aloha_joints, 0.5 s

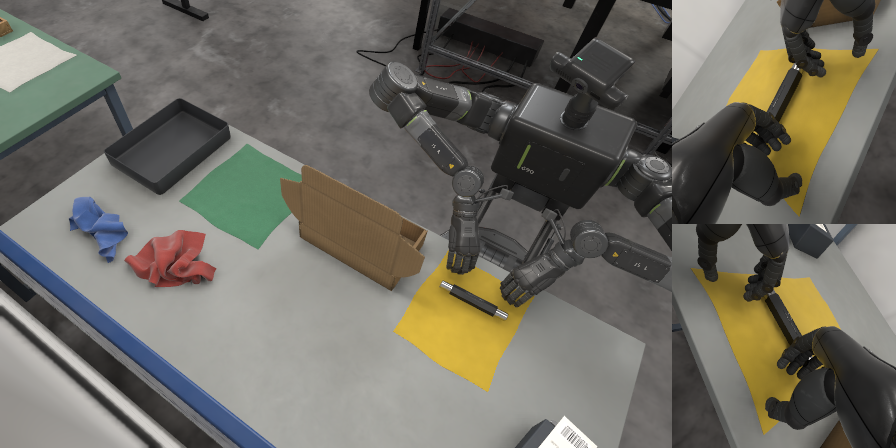R joints -46 140 57 128 69 -45 64, 441 -78 875, 0 0 -100, 82 57 0, 38, tips 15 20 124, 21 73 125, 4 73 125, -12 74 122, -27 76 109. L joints 99 45 -83 128 65 -70 51, 443 74 874, 0 0 -100, -82 58 0, 38, tips 15 -21 124, 21 -74 125, 4 -73 125, -13 -74 121, -27 -76 109. Torso joints 174. Base. Camera 1171 -32 1883, -51 -31 -80, -55 83 3
[1.735, 0.790, -1.457, 2.226, 1.139, -1.227, 0.886, 0.39, 0.015, -0.021, 0.124, 0.021, -0.074, 0.125, 0.004, -0.073, 0.125, -0.013, -0.074, 0.121, -0.027, -0.076, 0.109, -0.800, 2.444, 1.000, 2.240, 1.211, -0.784, 1.111, 0.40, 0.015, 0.020, 0.124, 0.021, 0.073, 0.125, 0.004, 0.073, 0.125, -0.012, 0.074, 0.122, -0.027, 0.076, 0.109, 0.174, 0.000, 0.000, 0.000]

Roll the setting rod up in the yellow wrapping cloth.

[1.732, 0.784, -1.459, 2.224, 1.134, -1.228, 0.891, 0.39, 0.015, -0.021, 0.124, 0.021, -0.074, 0.125, 0.004, -0.073, 0.125, -0.013, -0.074, 0.122, -0.028, -0.076, 0.109, -0.799, 2.444, 1.000, 2.240, 1.212, -0.785, 1.112, 0.40, 0.015, 0.020, 0.124, 0.021, 0.073, 0.125, 0.004, 0.074, 0.125, -0.012, 0.074, 0.122, -0.027, 0.077, 0.109, 0.174, 0.000, 0.000, 0.000]
